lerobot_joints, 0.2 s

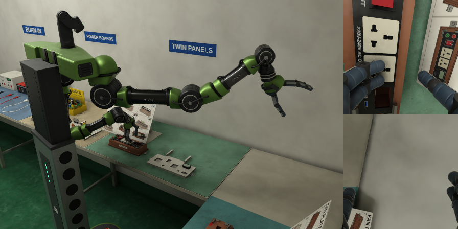R joints 50 82 48 0 -115 0, 596 -841 1366, 52 -63 -58, 37 -45 81, 126, tips 0 -75 146, 12 73 146, -12 74 147. L joints -26 -16 127 -32 -70 -140, 427 128 892, 19 4 -98, 95 24 20, 46, tips 0 33 145, 12 -30 145, -12 -30 145. Torso joints 639. Base. Camera -551 -1365 1831, 61 68 -41, 74 -67 -2
{"right_j1.pos": 50.1, "right_j2.pos": 81.7, "right_j3.pos": 48.2, "right_j4.pos": -0.1, "right_j5.pos": -115.3, "right_j6.pos": 0.2, "right_grip.pos": 100, "right_thumb_x.pos": 0.0, "right_thumb_y.pos": -74.8, "right_thumb_z.pos": 145.6, "right_index_x.pos": 11.5, "right_index_y.pos": 73.4, "right_index_z.pos": 146.3, "right_middle_x.pos": -11.5, "right_middle_y.pos": 73.7, "right_middle_z.pos": 146.7, "left_j1.pos": -26.4, "left_j2.pos": -16.4, "left_j3.pos": 127.1, "left_j4.pos": -32.3, "left_j5.pos": -70.2, "left_j6.pos": -139.8, "left_grip.pos": 36, "left_thumb_x.pos": 0.0, "left_thumb_y.pos": 32.8, "left_thumb_z.pos": 145.3, "left_index_x.pos": 11.5, "left_index_y.pos": -29.9, "left_index_z.pos": 145.2, "left_middle_x.pos": -11.5, "left_middle_y.pos": -29.8, "left_middle_z.pos": 145.3, "t1.pos": 639.2, "forward.pos": 0.0, "left.pos": 0.0, "turn_left.pos": 0.0}

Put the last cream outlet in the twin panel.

{"right_j1.pos": 50.2, "right_j2.pos": 81.8, "right_j3.pos": 48.3, "right_j4.pos": 0.0, "right_j5.pos": -115.5, "right_j6.pos": 0.1, "right_grip.pos": 100, "right_thumb_x.pos": 0.0, "right_thumb_y.pos": -74.8, "right_thumb_z.pos": 145.6, "right_index_x.pos": 11.5, "right_index_y.pos": 73.5, "right_index_z.pos": 146.2, "right_middle_x.pos": -11.5, "right_middle_y.pos": 73.6, "right_middle_z.pos": 146.8, "left_j1.pos": -26.7, "left_j2.pos": -16.5, "left_j3.pos": 128.1, "left_j4.pos": -33.0, "left_j5.pos": -70.7, "left_j6.pos": -140.0, "left_grip.pos": 39, "left_thumb_x.pos": 0.0, "left_thumb_y.pos": 32.4, "left_thumb_z.pos": 145.4, "left_index_x.pos": 11.5, "left_index_y.pos": -33.9, "left_index_z.pos": 147.2, "left_middle_x.pos": -11.5, "left_middle_y.pos": -33.3, "left_middle_z.pos": 147.2, "t1.pos": 638.6, "forward.pos": 0.1, "left.pos": 0.0, "turn_left.pos": 0.0}
